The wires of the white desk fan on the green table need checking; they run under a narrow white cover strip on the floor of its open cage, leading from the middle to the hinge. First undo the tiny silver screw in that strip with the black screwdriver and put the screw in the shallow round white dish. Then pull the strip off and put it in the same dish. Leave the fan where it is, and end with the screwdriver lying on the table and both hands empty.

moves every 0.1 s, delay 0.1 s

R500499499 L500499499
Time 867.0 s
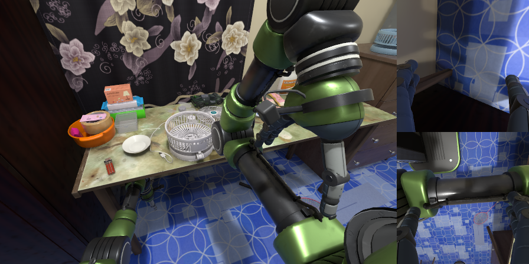C537 R541552296500600500471500596126t500425646i512574647m488574647e527575344 L439711383498588548528546416126t500575645i512426647m488426647e442635287

R500496497498500499500 L500502496
R500491495494500499500 L500505492500501500500
R500482493487500497500 L500513481500502501500
R500481493486500497500 L500521469501503502500
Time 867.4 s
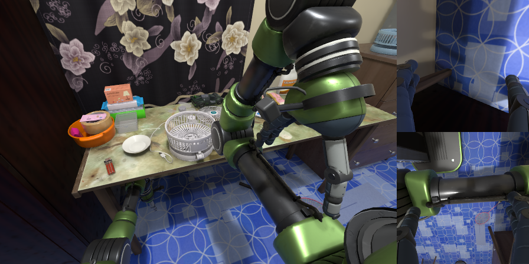C537 R541551295501600496471504596126t500425646i512574647m488574647e527575344 L439712382498588548528546416126t500575645i512426647m488426647e442636286

R500486495 L500521469
R500493497495500499500 L500514478
hold
hold
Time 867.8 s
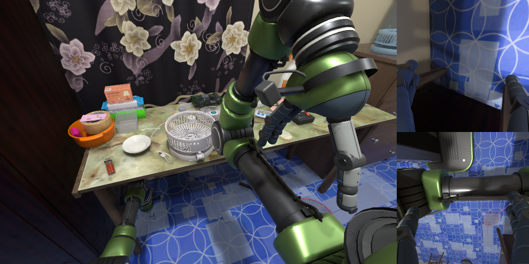C537 R541547293503599485471515595126t500425646i512574647m488574647e527575344 L439717373498587549525547416126t500575645i512426647m488426647e442643277

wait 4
R500499498 L500498499
hold
hold
hold
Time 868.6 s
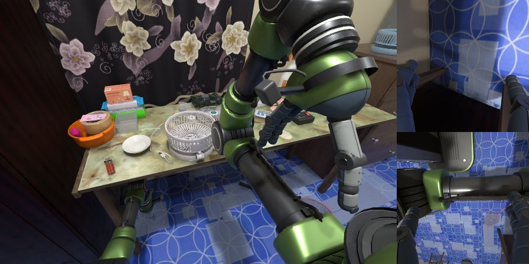C537 R541546293503599485471515594126t500425646i512574647m488574647e527575344 L439718373498587548525547416126t500575645i512426647m488426647e442644276

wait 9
R500499499t500501500i500499500m500499500 L500500499
R499494500496500500500t500509500i500491500m500491500 L500502494500501500500
R497487501491499500500t500512500i500488500m500488500 L500506487500501501500
R494474504481499499500t500511500i500489500m500489500 L500513473500502502500
R491461508472498498500t500510499i500490499m500490499 L501519459500503502500
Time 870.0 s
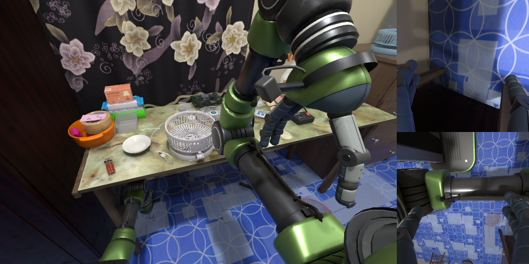C537 R541545293503598481471519594116t500433646i512566647m488566647e528575344 L439718371498587548525547416126t500575645i512426647m488426647e443645275

R487447512462498499500t500511500i500489500m500489500 L501523444501504503500
R484437514455499501500t500511500i500489500m500489500 L501524433501505503500
R480431511451501505500t500512500i500488500m500488500 L500521426501505503500
R477428508449503509500t500511497i500489496m500489496 L498516422500505503500
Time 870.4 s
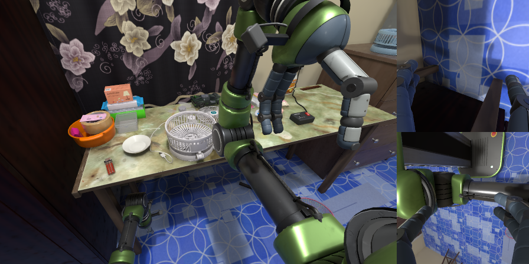C537 R538530296505585447469552580090t500446646i512553647m488553647e528577344 L440725356497587549520548415126t500575645i512426647m488426647e444654258

R474425507449507512500t500511493i500489492m500489492 L494511420500504504500
R472423510450510515500t500512487i500487486m500487486 L490506420500502504500
R471422518451514516500t500512486i500488487m500488487 L483500422500499503500
R469422526452517516500t500507495i500499499m500499499 L475495426500495503500
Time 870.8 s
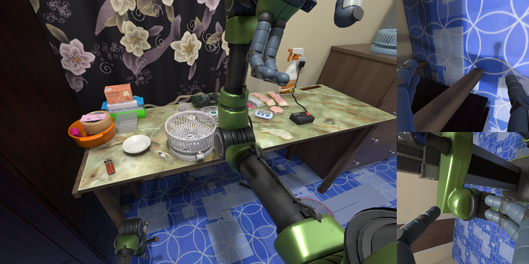C537 R530505298494543410464583542060t500460639i512537639m488537639e530581344 L438730330496587549514549414126t500575645i512426647m488426647e446661233

R469425537453521516500t500508498i500496499m500496499 L469493435500492502500
R468429547454524515500t500501499i500501500m500501500 L467493446500490502500
R470435558455526514500t500506496i500494496m500494496 L472494460500491502500
R471441567456528512500t500511493i500491495m500491495 L480495473500493502500
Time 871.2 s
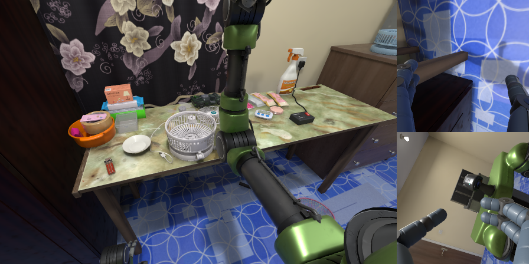C537 R519479308471490405454588505044t500470632i512531634m488531634e531584344 L429728309491587549519550415126t500575645i512426647m488426647e449661212

R474450576457531511500t500499498i500500497m500500497 L489496485
R477459582458532509500t500497500i500501499m500501499 L495498493
R482471588459533506500t500494502
R486481592460534504500
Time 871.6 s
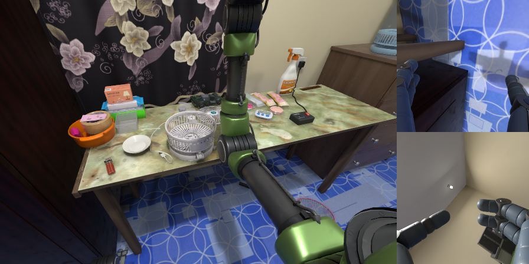C537 R510461332449445434440578482038t500472628i512528630m488528630e532588344 L424727302487586548523550417126t500575645i512426647m488426647e451660207

R491492594461534502500
R496502594462534500500
R500514592463534498500
R505523588464533495500
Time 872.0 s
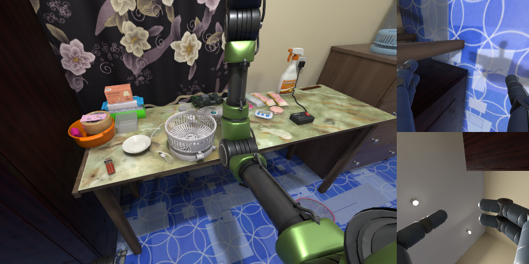C537 R505456364435425484430566474041t500470630i512529631m488529631e534591343 L424727302486586548523550417126t500575645i512426647m488426647e451660207

R510533585464532494500
R513541581464531492500
R518551576464530490500
R521558570463529489500
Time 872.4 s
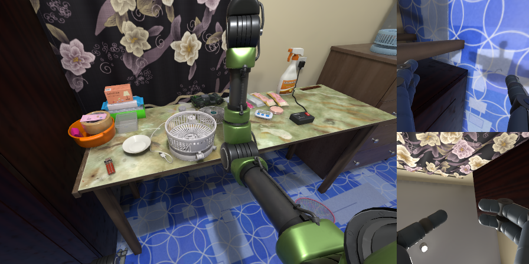C537 R507465394435433537424560475041t500470630i512529631m488529631e535595342 L424727302486586548523550417126t500575645i512426647m488426647e451660207

R525566562463527487500
R528572554463526486500
R530578545462524485500
R531582536462522485500
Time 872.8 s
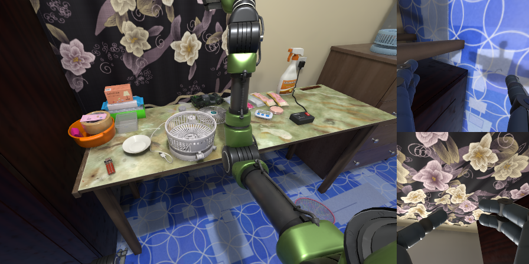C537 R515487417446465577425560474041t500470630i512529631m488529631e537598342 L424727302486586548523550417126t500575645i512426647m488426647e451660207

R532585526461520484500
R533588516461518483500
R533588505460516483500
R533589495459514483500
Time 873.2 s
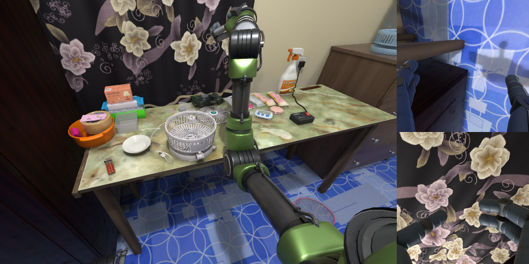C537 R526515428464510593428561466041t500470630i512529631m488529631e538601341 L424727302486586548523550417126t500575645i512426647m488426647e451660207

R531588484457511484500
R530587475456509485500
R528584463455507485500
R526580455455505486500
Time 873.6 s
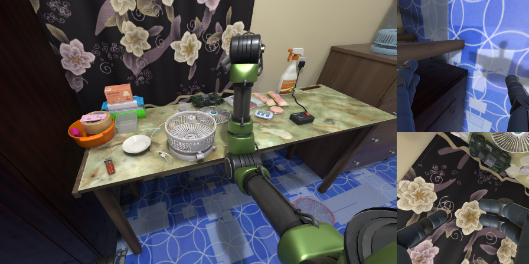C537 R536545425483556581433553448041t500470630i512529631m488529631e539604340 L424727302486586548523550417126t500575645i512426647m488426647e451660207

R521570450457502488500
R517558449461501491500
R511541457469500494500
R507527468478499496500
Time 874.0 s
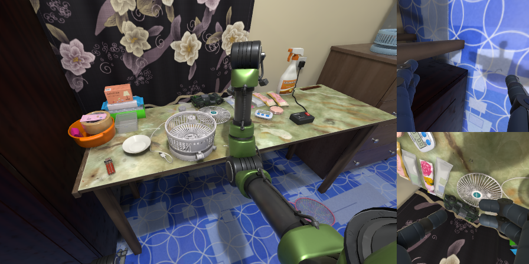C537 R544571409496589546437533430041t500470630i512529631m488529631e540606339 L424727302486586548523550417126t500575645i512426647m488426647e451660207

R503515481487499498500
hold
hold
R500500498
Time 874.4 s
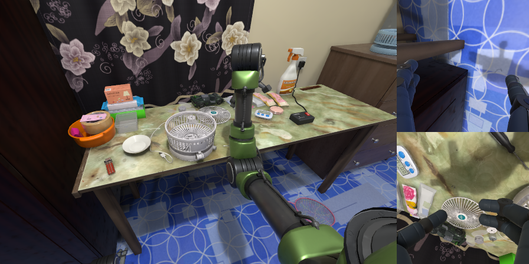C537 R546578401498596528438521424041t500470630i512529631m488529631e541607338 L424727302486586548523550417126t500575645i512426647m488426647e451660207

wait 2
L500499499
L500497499
Re500499497 L500494499e500494501
Re500499495 L500489500e500489501
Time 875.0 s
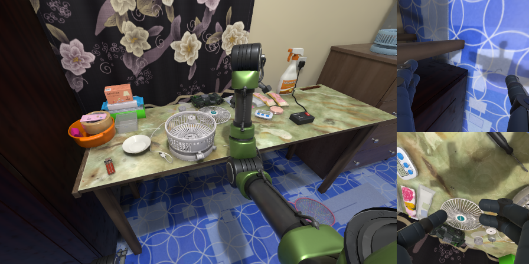C537 R546578401499596528438521424041t500470630i512529631m488529631e541607338 L424727302486586548523550417126t500575645i512426647m488426647e451660207

R500500499e501498493 L500485500e500484502
Re501498492 L500482500e500482502
Re501497490 L500479500e500479501
Re501496489 L500477500e500476501
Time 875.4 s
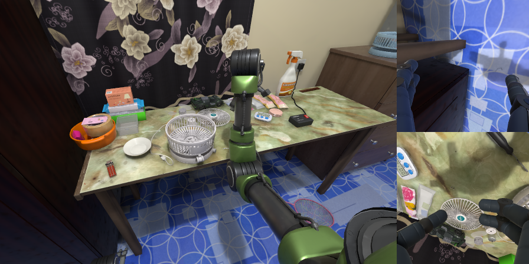C538 R544585402499596528438521425041t500470630i512529631m488529631e538613338 L420729304487586548522550416126t500575645i512426647m488426647e447663209

Re501495488 L500474499e500474501
Re501494487 L500473499e500473501
Re502493487 L500472499e500473501
Re502493487 L500472500e500473501
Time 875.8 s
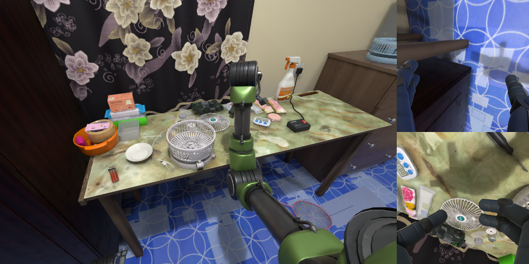C537 R545590402499596528438521424041t500470630i512529631m488529631e540617334 L422727302486586548523550417126t500575645i512426647m488426647e450660208

Re502492486 L500472500e500473501
R500499499e502492486 L500473500e500473501
Re501492487 L500475500e500475501
Re501492489 L500479499e500478501
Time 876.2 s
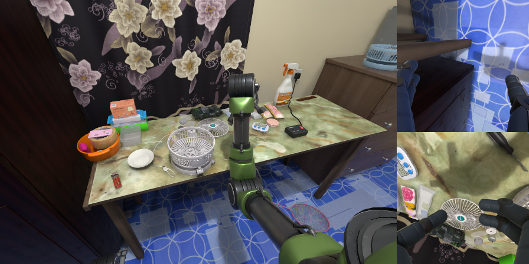C538 R541601405498596528439521424041t500470630i512529631m488529631e538625333 L420728304486586548524550417126t500575645i512426647m488426647e448662210

R500499499e501493490 L500482499e500482501
Re501494493 L500485499e500485501
L500488500e500489501
hold
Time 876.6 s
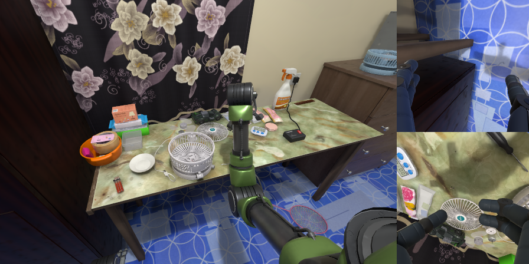C537 R542606405499596528438521424041t500470630i512529631m488529631e538628329 L419727306486587548523550417126t500575645i512426647m488426647e446660211

hold
hold
hold
R501498497502504505500
R502497495506508511500
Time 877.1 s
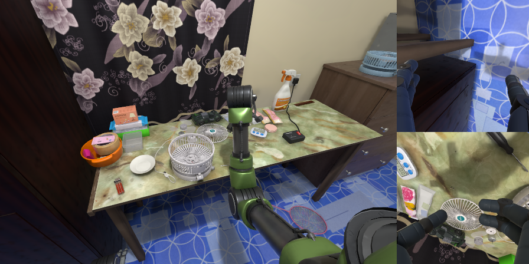C537 R545610403498596528439521424041t500470630i512529631m488529631e542631327 L423729303486587548523550417126t500575645i512426647m488426647e451662209

R505496492511516523500
R506496489516523533500
R508495487519530542500
R507495486520533547500
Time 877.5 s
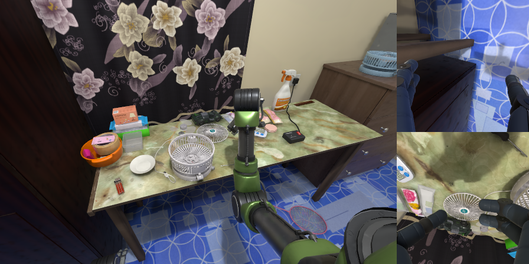C537 R546609401484591538425514436041t500470630i512529631m488529631e546634324 L423729303486586548523550417126t500575645i512426647m488426647e451662209

R507495485520535550500
R506495485519535551500
R506496484519536551500
R506497484518536551500
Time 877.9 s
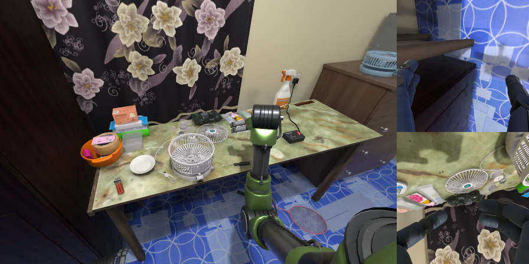C537 R547607398461563567408478468041t500470630i512529631m488529631e552644314 L423729303486586548523550417126t500575645i512426647m488426647e451662209

R505499484516537552500
R505501485515537552500
R504503485514537552500
R503505486513537552500
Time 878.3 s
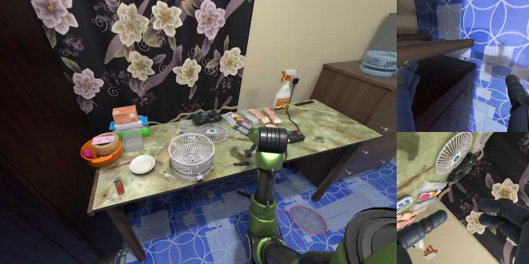C537 R549606394468527591427432495041t500470630i512529631m488529631e553653299 L423729303486586548523550417126t500575645i512426647m488426647e451662209

R503506486512538552500
R502507487511538553500
R502508488510538553500
R501509489509538553500
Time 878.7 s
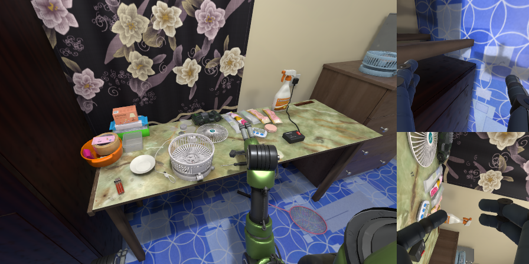C538 R549609391501504600477403504041t500470630i512529631m488529631e549661287 L422731305486586548524550417126t500575645i512426647m488426647e450664210

R501510491508539553500
R501510492507539553500
R501509492506539553500
R501509492504538553500
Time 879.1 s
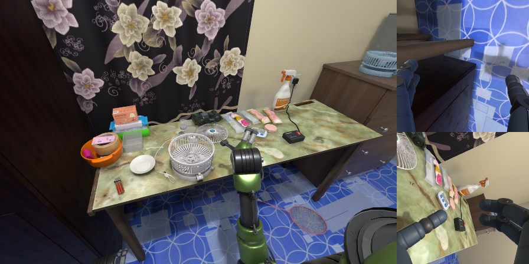C538 R551612388541507591535407492041t500470630i512529631m488529631e545661286 L422731305486586548524550417126t500575645i512426647m488426647e450664210

R502509493503538553500
R503509494502538553500
R503509494501538553500
R503508494500538554500
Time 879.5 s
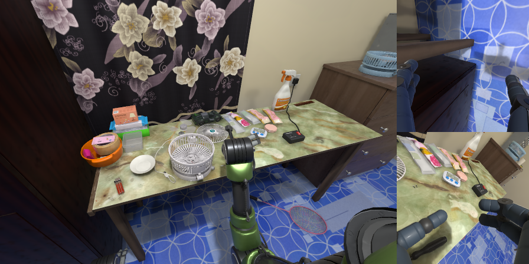C537 R553614385563536569572441465041t500470630i512529631m488529631e542655294 L423729303486586548523550417126t500575645i512426647m488426647e451662209

R504508494498539554500
R505508494497539554500
R505509494496538553500
R506508493496538552500
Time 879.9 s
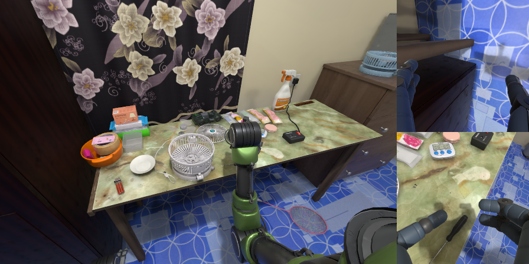C537 R554618382554574541572485432041t500470630i512529631m488529631e544649306 L423729303486586548523550417126t500575645i512426647m488426647e451662209

R506508493495535548500
R506507494495531543500
R504506496496523533500
R502503497497516523500
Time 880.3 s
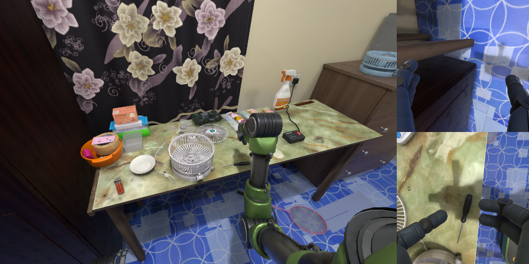C537 R555622380518596522540513409041t500470630i512529631m488529631e552646311 L423729303486586548523550417126t500575645i512426647m488426647e451662209

R501501498498509513500
R500500498
hold
hold
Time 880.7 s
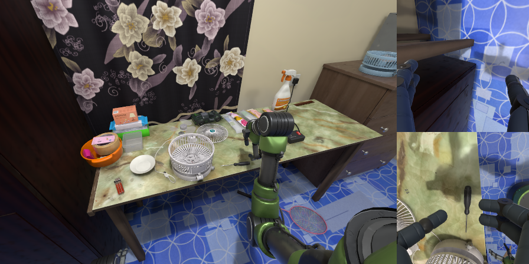C537 R555623379501598517523517404041t500470630i512529631m488529631e556646311 L423729303486586548523550417126t500575645i512426647m488426647e451662209

hold
R497513500495499500500t500504500i500496500m500496500
R494527501490498500500t500505500i500495500m500495500
R492539501487497500500t500505500i500495500m500495500
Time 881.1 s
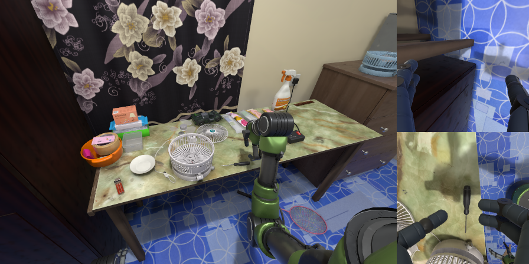C537 R555625379501599515523514404038t500472630i512527631m488527631e556646311 L423729303486586548523550417126t500575645i512426647m488426647e451662209

R492541501486497500500t500504500i500495500m500495500
R494537500490498500500t500503499i500498499m500498499
R497530500t500502500i500498500m500498500
R499523499t500504498i500497499m500497499
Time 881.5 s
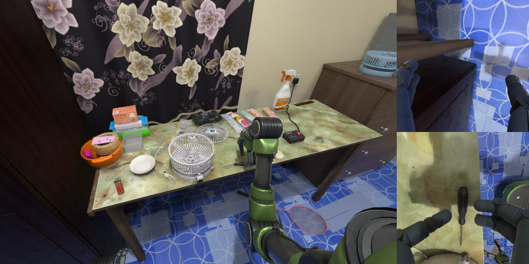C537 R553638379501600501526501403028t500477629i512523630m488523630e554648308 L423729303486587548523550417126t500575645i512426647m488426647e451662209

R499518499t500500501i500500501m500500501
R500514499i500500501m500500501
R500511499t500499501
hold
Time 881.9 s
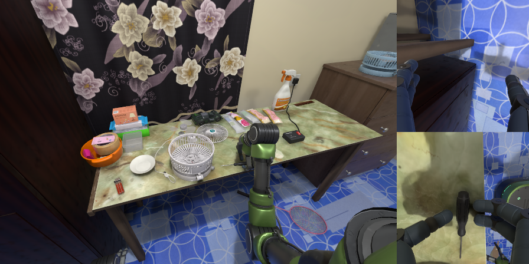C537 R552644379501600500526500404027t500478630i512522631m488522631e554651304 L423729303486586548523550417126t500575645i512426647m488426647e451662209

hold
R500501499
hold
R500501499t500499501
hold
Rt500504501i500494500m500494500
hold
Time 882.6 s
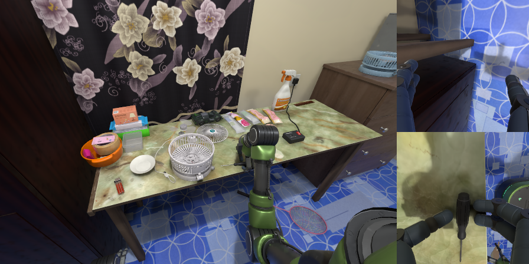C538 R552646381500600500527500404026t500478629i512522631m488522631e553653304 L422731305486586548524550417126t500575645i512426647m488426647e450664210

Rt500504500
Rt500505500i500494499m500494499
Ri500494499m500494499
Rt500504501
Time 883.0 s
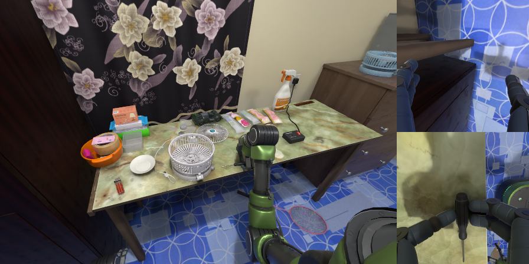C537 R553645380500600501526500404014t500483629i512515631m488515631e554651303 L423729303486586548523550417126t500575645i512426647m488426647e451662209

Rt500501499i500499499m500499499
R500502499t500505497i500497498m500497498
Rt500509494i500494496m500494496
Rt500510494i500492496m500493496
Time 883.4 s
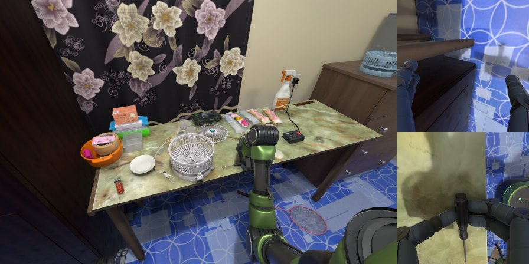C537 R553645380500600500526500404012t500484628i512514631m488514630e554651303 L423729303486586548523550417126t500575645i512426647m488426647e451662209

Rt500509496
Rt500508496m500493497
R500499498
R500497498
R500495499
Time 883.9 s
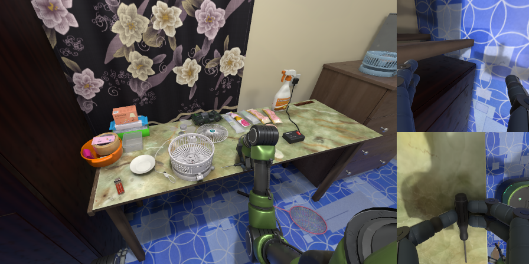C537 R553645380501600500526500404011t500485628i512514630m488513630e554651303 L423729303486586548523550417126t500575645i512426647m488426647e451662209

R500493499
R500492499
R500490499
R500487499
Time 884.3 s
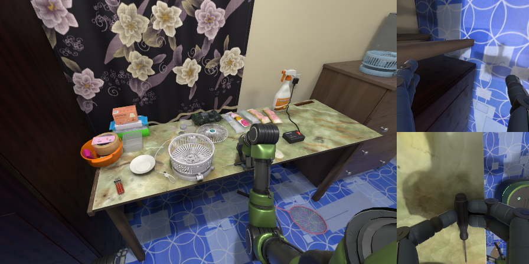C537 R553643379501600500526500404011t500485628i512514630m488513630e554651304 L423729303486586548523550417126t500575645i512426647m488426647e451662209

R500483500
R500478499
R500473500
R500474499
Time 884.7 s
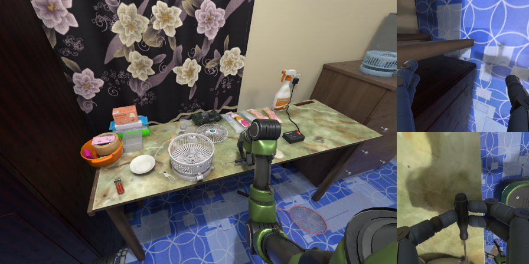C537 R553638379501600500526500404011t500485628i512514630m488513630e554649307 L423729303486586548523550417126t500575645i512426647m488426647e451662209

R500480499
R500487499
hold
hold
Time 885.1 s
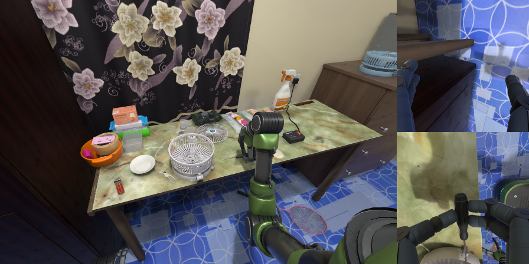C537 R553632379501600500526500404011t500485628i512514630m488513630e554646311 L423729303486586548523550417126t500575645i512426647m488426647e451662209

hold
hold
R501491499502499500500t500512493i500489495m500490495
R503480499505498498500t500514492i500488494m500489494
R507463499511501492500m500488494
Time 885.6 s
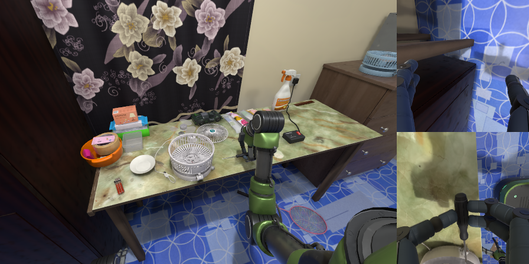C537 R553630380501600501527501404010t500485628i512513630m488513630e555645312 L423729303486586548523550417126t500575645i512426647m488426647e451662209

R509449499517504485500
R508439499520505478500
R503435498519505473500
R491435495515504469500
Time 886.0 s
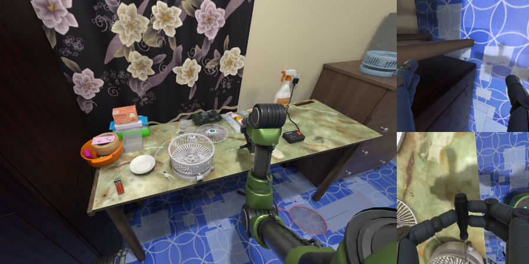C537 R556614380518597519525514404010t500486628i512513630m488513630e552642316 L423729303486586548523550417126t500575645i512426647m488426647e451662209

R478438492510503467500
R464446490503503466500
R454454488497504467500
R446462486491506468500
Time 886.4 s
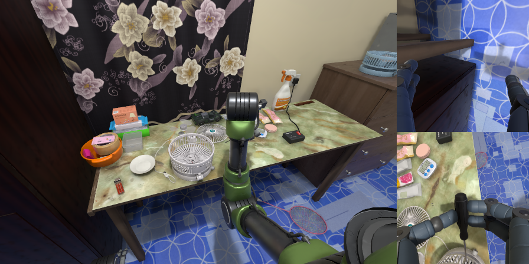C537 R549595379551582527527514405010t500486628i512513630m488513630e536635322 L423729303486587548523550417126t500575645i512426647m488426647e451662209

R442468485489507468500
R440474484493506468500
R439478483499503467500
R439484482504501467500
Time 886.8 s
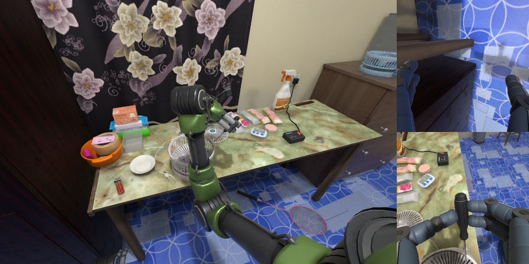C537 R530585373578561515522496403010t500486628i512513630m488513630e511629319 L420730303486587548523550417126t500575645i512426647m488426647e448663209

R439489482508500466500
R440498483510499467500
R443506484511499468500
R451512486510499472500
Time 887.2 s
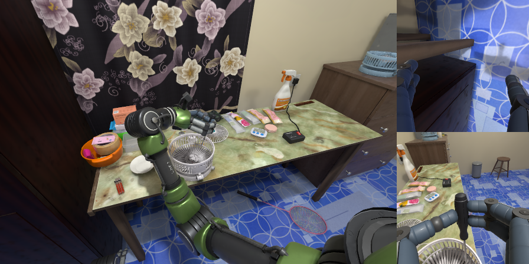C537 R510582368594527519521496402010t500486628i512513630m488513630e500633305 L421730303486586548523550417126t500575645i512426647m488426647e448663209

R459514488508499477500
R470512491506500485500
R479509494
R488505496
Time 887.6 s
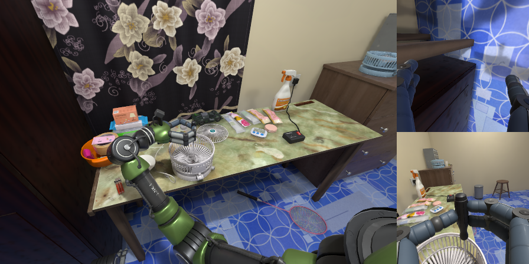C537 R497585365598501521521500402010t500486628i512513630m488513630e499639295 L421730303486586548523550417126t500575645i512426647m488426647e448663209

hold
R499500498500500500500
R501500499
hold
hold
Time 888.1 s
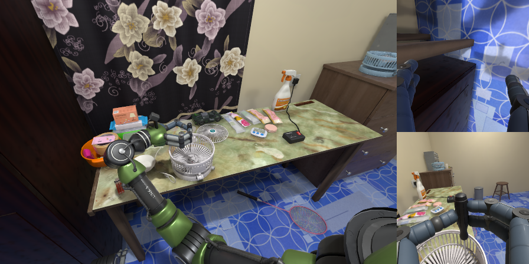C537 R495586364598500520520500402010t500486628i512513630m488513630e498639294 L421730303486586548523550417126t500575645i512426647m488426647e448663209

hold
hold
R502499500
hold
R502499500
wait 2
R503502498500502500500
R505505497499505500500
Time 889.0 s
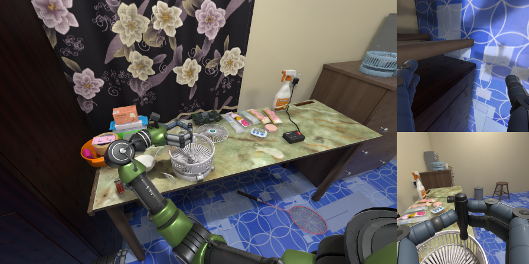C537 R495586365598500520520500402010t500486628i512513630m488513630e498639294 L421730303486586548523550417126t500575645i512426647m488426647e448663209

R509510496498510501500
R511515495498515501500
R512520495498519501500
R510524495499522501500
